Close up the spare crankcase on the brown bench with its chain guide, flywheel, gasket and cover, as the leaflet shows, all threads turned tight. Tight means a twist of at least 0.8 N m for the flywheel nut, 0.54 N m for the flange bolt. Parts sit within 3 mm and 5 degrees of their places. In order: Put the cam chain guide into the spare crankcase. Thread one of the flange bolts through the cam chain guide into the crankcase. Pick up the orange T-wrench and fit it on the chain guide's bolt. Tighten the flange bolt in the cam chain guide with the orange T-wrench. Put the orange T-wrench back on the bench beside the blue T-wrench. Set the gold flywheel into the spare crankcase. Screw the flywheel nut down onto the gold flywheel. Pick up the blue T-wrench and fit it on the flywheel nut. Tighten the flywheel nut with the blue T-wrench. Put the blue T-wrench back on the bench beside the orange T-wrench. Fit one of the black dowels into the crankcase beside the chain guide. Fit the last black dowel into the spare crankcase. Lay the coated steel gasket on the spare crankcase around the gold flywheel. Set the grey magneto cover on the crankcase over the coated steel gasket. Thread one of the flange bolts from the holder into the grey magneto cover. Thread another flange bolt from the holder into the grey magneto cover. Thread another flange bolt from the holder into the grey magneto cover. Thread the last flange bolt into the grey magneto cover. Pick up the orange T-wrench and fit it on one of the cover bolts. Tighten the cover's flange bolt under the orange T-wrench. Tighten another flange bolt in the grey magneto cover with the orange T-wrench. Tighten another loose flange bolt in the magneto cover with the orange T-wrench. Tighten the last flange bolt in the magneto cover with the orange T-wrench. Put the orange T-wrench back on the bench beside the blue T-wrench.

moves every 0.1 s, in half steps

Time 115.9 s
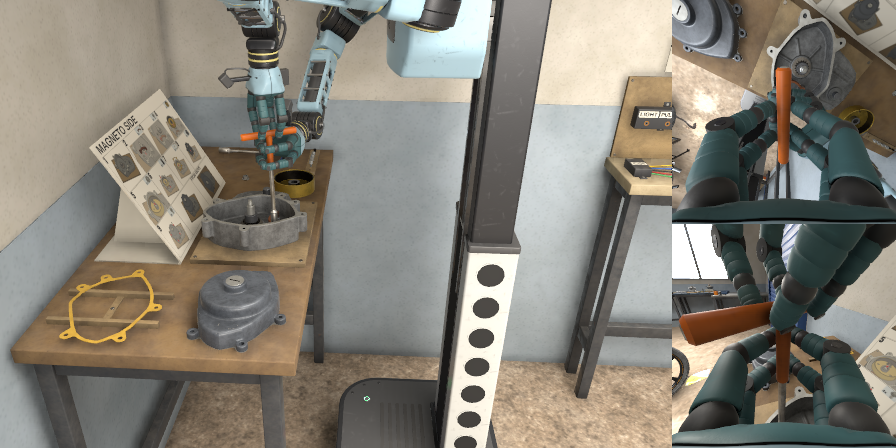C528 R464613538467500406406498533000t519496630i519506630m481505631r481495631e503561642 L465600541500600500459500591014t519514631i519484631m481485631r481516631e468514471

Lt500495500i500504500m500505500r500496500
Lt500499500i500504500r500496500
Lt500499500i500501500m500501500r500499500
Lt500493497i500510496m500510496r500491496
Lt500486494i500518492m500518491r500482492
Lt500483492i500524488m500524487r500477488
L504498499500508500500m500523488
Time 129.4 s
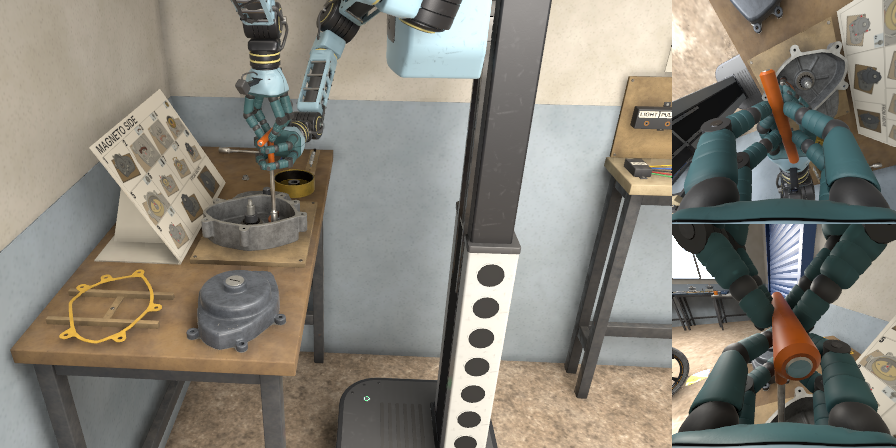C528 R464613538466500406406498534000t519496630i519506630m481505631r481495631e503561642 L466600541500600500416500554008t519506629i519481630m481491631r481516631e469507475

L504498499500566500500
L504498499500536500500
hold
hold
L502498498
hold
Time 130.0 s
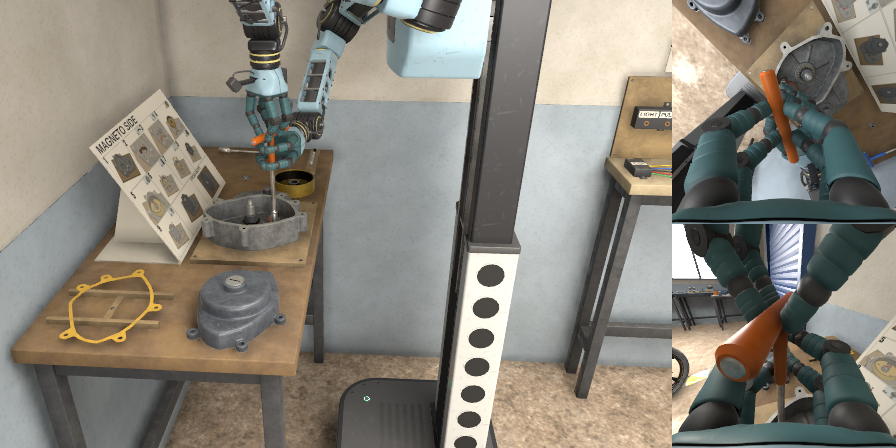C528 R464613538466500406406498534000t519496630i519506630m481505631r481495631e503562642 L466600541501600500430500572008t519506629i519481630m481491631r481516631e469508474

L502498498500516502500e500498502
L502498500500548502500
L504498499500578500500
L504498499500594500500
L503498497500582500500
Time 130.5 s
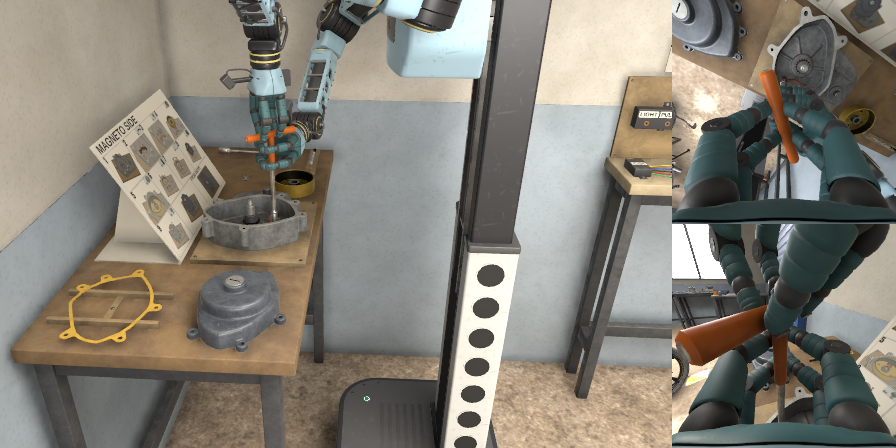C528 R464613537466500406406498534000t519496630i519506630m481505631r481495631e503561642 L466600541501600500466500594008t519506629i519481630m481492630r481516631e469509474

L502498498500552502500
Lt500482489i500533482r500464477
L504500499500510500500t499483490i500535481m500531477
L504500501
hold
Rt500511494i500483491m500482490r500518490 L504500501500502500500
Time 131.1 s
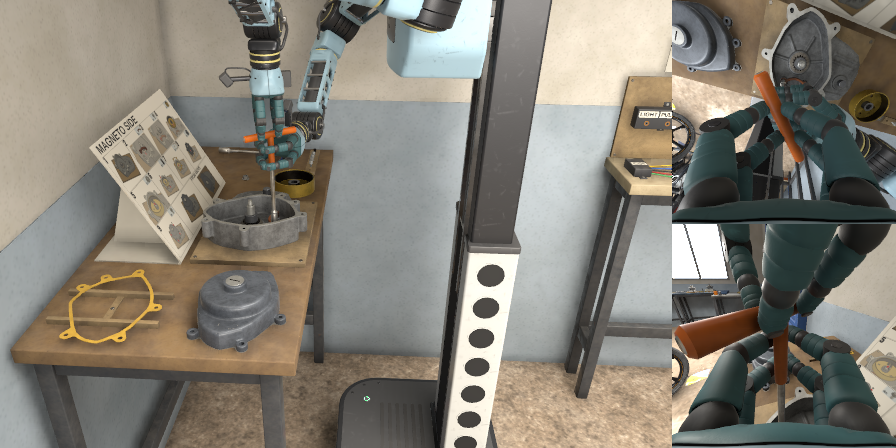C528 R464613537466500406406498534000t519496630i519506630m481505631r481495631e503561642 L466600541500600500479500598009t519504629i519479631m481494630r481519631e468509473

Rt500504498i500494497m500494497r500506497 L504500499500482500500t499484491m500530478e501494504
Rt500499500i500501500m500501500r500499500 L502500500500458500500
Rt500497500i500503500m500503500r500497500 L502500500500438500500
R502498502500502500500t500496500i500505500m500505500r500496500 L502500500500432500500
R505494505500508500500t500486500i500512500m500512500r500488499 L502500498500450500500i500532483m500532477
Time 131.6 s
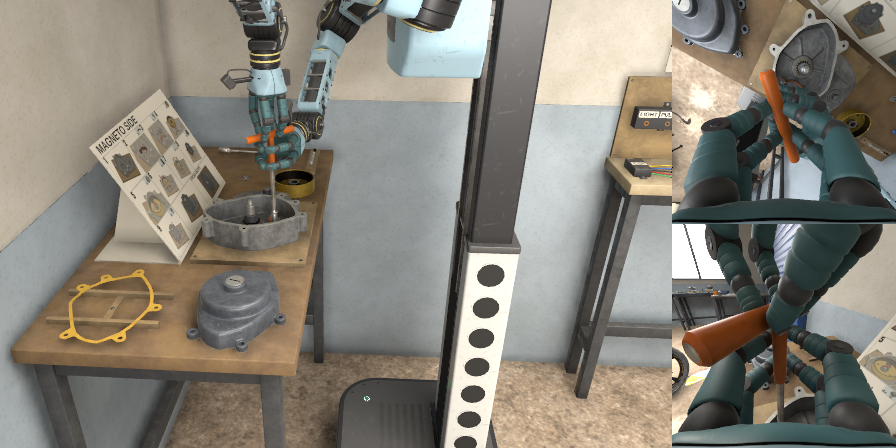C528 R464613538466500406406498534000t519493631i519509631m481507631r481492632e503561642 L466600541500600500454500589008t519505629i519481630m481492630r481516630e469508474

R508488509500516500500t500488500i500510500m500512500 L502498498
R511484512500520500500m500509500 L503494497
R513484514500522500500i500503500r500496500 L504488499500498500500
R514484515500522500500 L504480499
R512486516500522500500 L502478500500504500500
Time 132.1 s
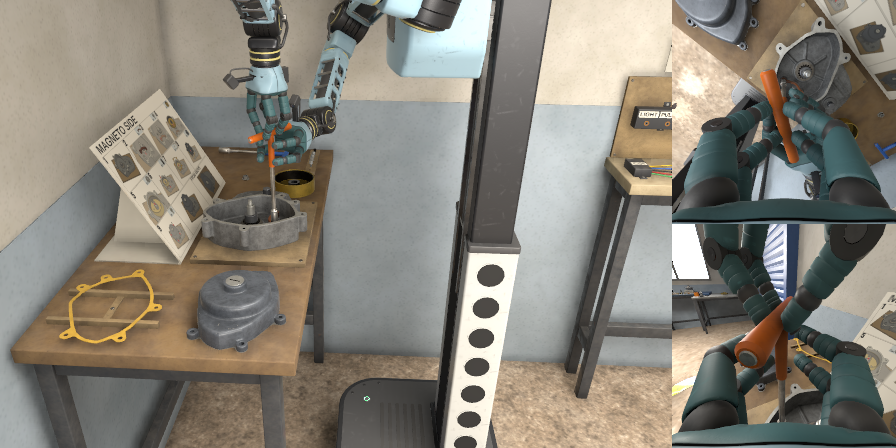C528 R465610541454500411411499546022t519481631i519519631m481519631r481481631e511563646 L466599541500600500440500580008t519506629i519482630m481492630r481516630e469507474

R508490510500516500500 L502482500500534500500
L502488500500566500500
L502494500500590500500
L502498500502598500500e499508496
R502498498 L504498499502600500500
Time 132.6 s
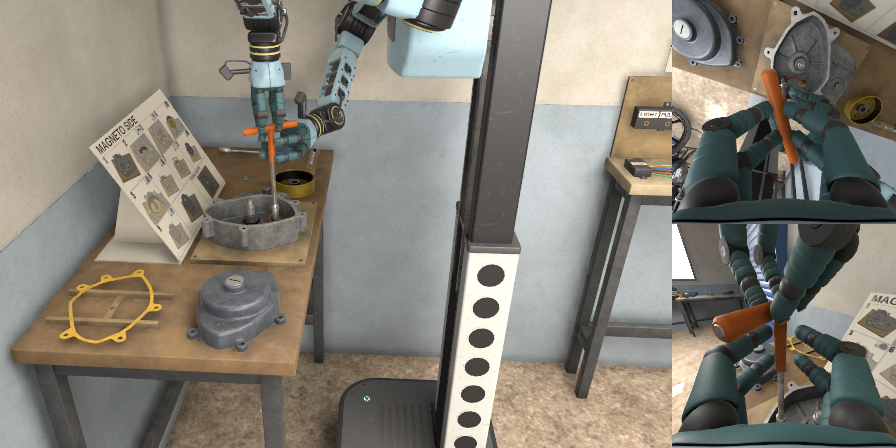C528 R466609542448500415415499552022t519481631i519519631m481519631r481480631e514564648 L466597541500600500480500598008t519506630i519482630m481492630r481516630e469508473

L504498499500602500500
L504498499500602500500
L503498497500596500500
L503498497500568500500
hold
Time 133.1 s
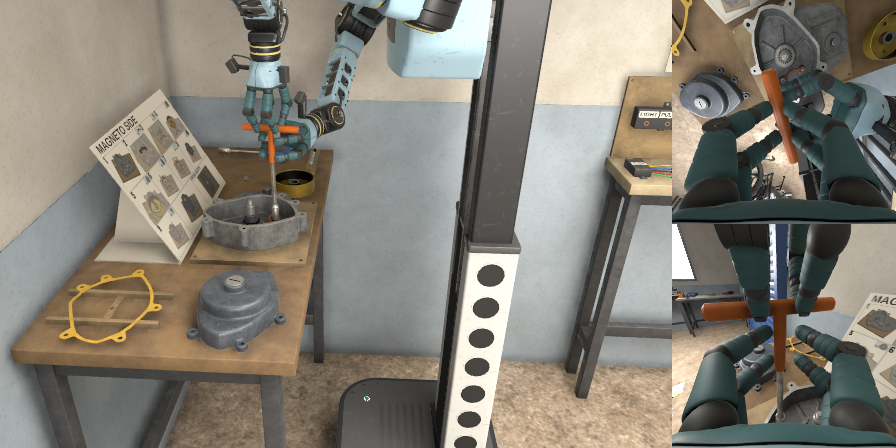C528 R466609542448500415415499552022t519481631i519519631m481519631r481480631e515564648 L466597541500600500544500590008t519506630i519482630m481492630r481516630e469510472

hold
L502498500500504500500
hold
hold
hold
R503500497 L500498498
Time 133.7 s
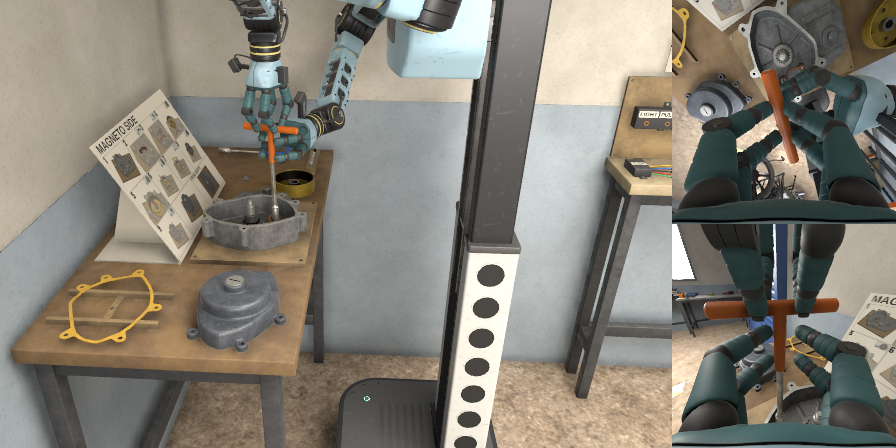C528 R466609542448500415415499552022t519481631i519519631m481519631r481480631e514564648 L466597541500600499553500585008t519506630i519482630m481492630r481516630e469510472

R507500496 L496498501
hold
hold
hold
hold
R505498497t500504500i500496500m500495500r500505500 L502498498t500484491i500527486m500530480r500469482
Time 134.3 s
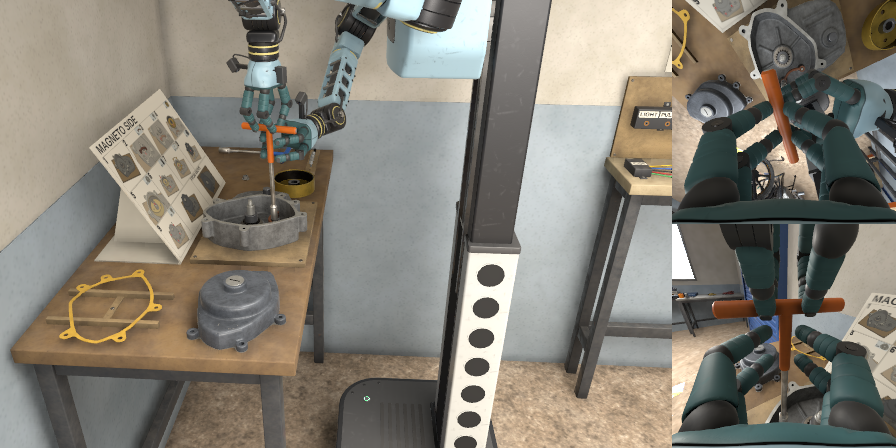C528 R467609542448500415415499552022t519481631i519519631m481519631r481480631e515565648 L465597542501600499553500585008t519506630i519482630m481492630r481516630e469510472

R507498496 Lt500486493i500524488m500527483r500472485
R507498496t500504500m500495500r500505500 Lt500487494i500522490m500525485r500474486
Rt500504500i500501500m500495500r500505500 Lt500488495i500521491m500524486r500475488
Rt500504500m500499500r500505500 Lt500489494i500519491m500523486r500476488
Rt500504500m500501500r500505500 Li500518492m500523487r500477489
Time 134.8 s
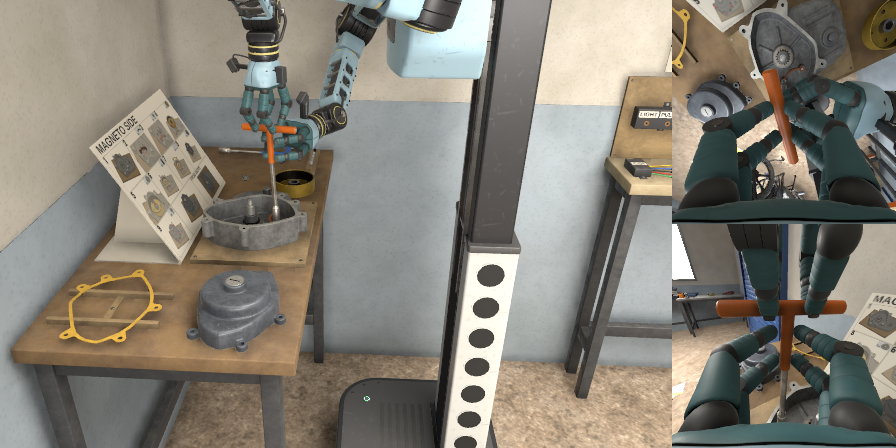C528 R467609542448500415415499552015t519486631i519517631m481515631r481486631e515565648 L465597541501600499553500585008t519507630i519483630m481492630r481516630e469510472

Rt500504500r500505500 Li500517493m500522488
Rt500504500r500505500 Lt499488495
Rt500504500r500501500 Li500516494r500478490
Rt500504500r500499499 Lt500489495
Rt499500500m500497499r500503499 Lt500494497i500508497m500512495r500489496
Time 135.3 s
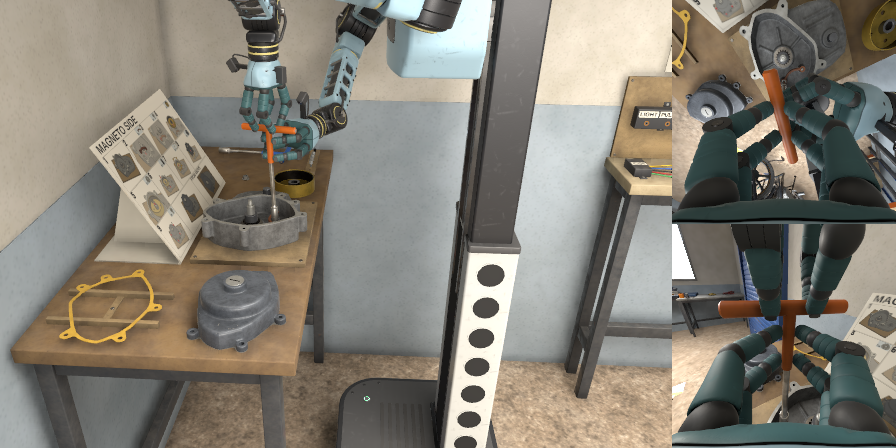C528 R467609542448500415415499552010t519492631i519519631m481517632r481490631e515565648 L465597541500600499553500585008t519507630i519483630m481491630r481516630e469510472

Rt500505497i500490497m500489496r500512495 Lt500500499i500501500m500501500r500501500
Rt500510494i500482493m500480491r500519491 Lt500502500i500498500m500498500r500502500
Rt500514493i500477490m500475489r500523488 Lt500504500i500496500m500496500r500504500
Rt500513494m500476489 Lt500510500i500493500m500491499r500506500
Rt500512494i500479491 Lt500511500i500493500m500491500r500507500
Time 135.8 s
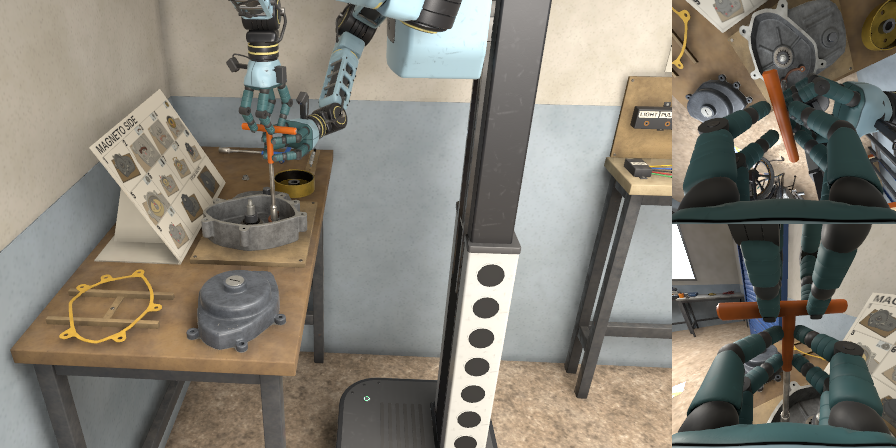C528 R467609542448500415415499552007t518493630i519516630m481515631r481492631e515565648 L465597541500600499553500585021t519515631i519477630m481485631r481521631e469510472

Lt500507500i500498500r500503500
Li500503500r500498500
L502498498i500506500m500499500r500496500
L502496498
L502482498
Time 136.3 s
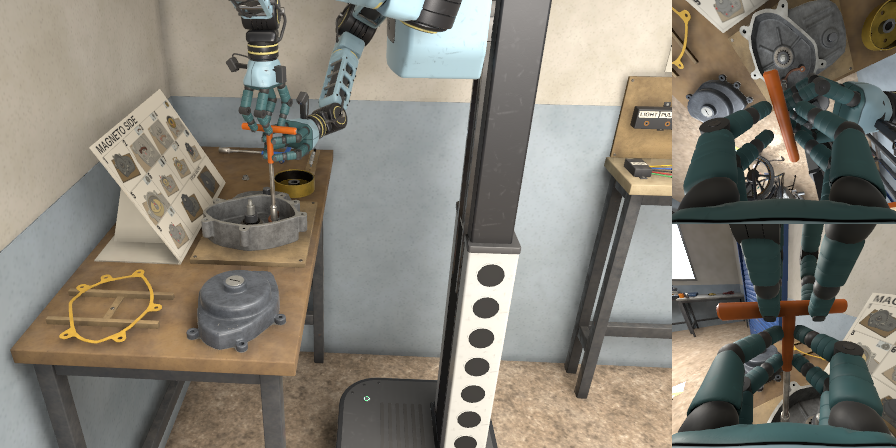C528 R467609542448500415415499552007t518493630i519516630m481515631r481492631e515565648 L465596541501600499553500585023t519519631i519480630m481480631r481521631e469510472

L504464499
L501450487500498502500i500500501
L499446466500494500500e516468460
R503496497 L494448434500488500500e524468433
R503490497 L491452402500482500500e537472404
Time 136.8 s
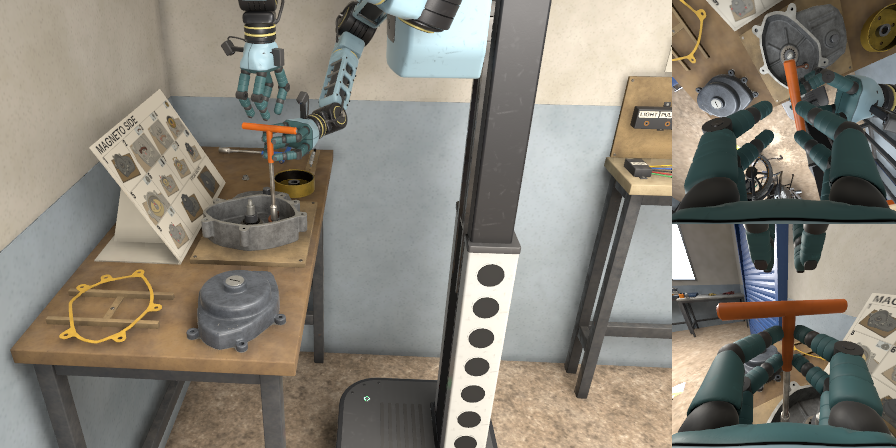C528 R467609542448500415415499552007t518493630i519516630m481515631r481492631e515565648 L464586535500600500549500587023t519519631i519480631m481480631r481520631e471505466

R503480497 L489456373500476500500e551482378
R502470498 L491458355500474500500e569492364
R502470498 L495462344500472498500e584502361
R502478498 L498464339498472498500
L502466338498470498500
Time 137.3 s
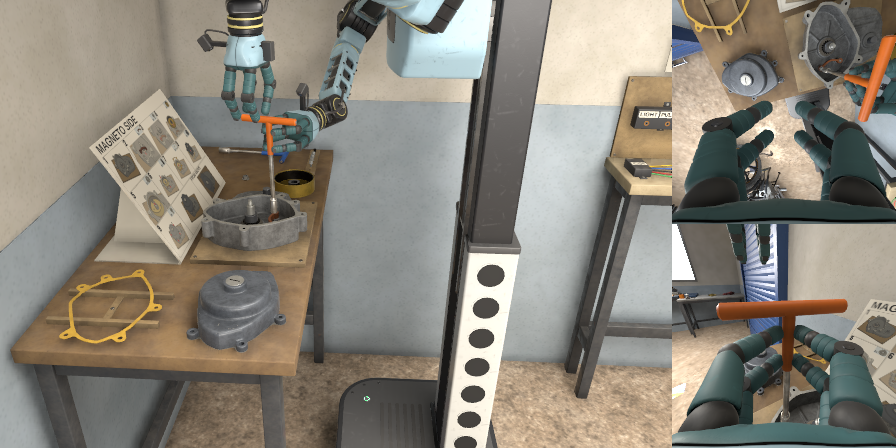C528 R467604541448500415415499552007t518493630i519516630m481515631r481492631e516563650 L462578504500600501531499595023t519519631i519480631m481480631r481520631e486503437

L506468339498470498500
R502498500 L511470344498470498500
L515472353498474498500
L518476367498476498500
L520480383496480499500
